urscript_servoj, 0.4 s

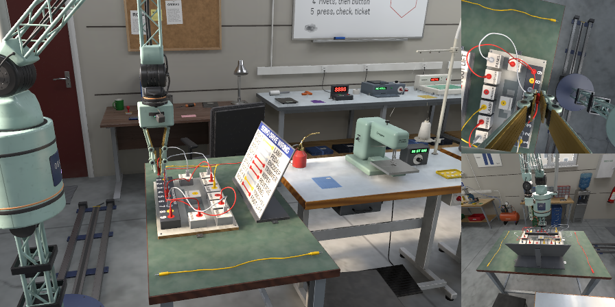R joints 11 40 140 -98 1 -7, 512 -99 1031, -1 -1 -100, -100 -6 1, 10. Torso joints 346. Base. Camera 489 -1459 1556, 20 92 -34, 98 -21 0
servoj([0.1949, 0.7055, 2.4468, -1.7042, 0.0124, -0.1227])
rq_move(241)
set_torso([0.346])
set_base([0.000, 0.000, 0.0000])

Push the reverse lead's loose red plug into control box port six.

servoj([0.2355, 0.7228, 2.3736, -2.2198, -0.2029, 0.1764])
rq_move(255)
set_base([0.000, 0.000, -0.0001])
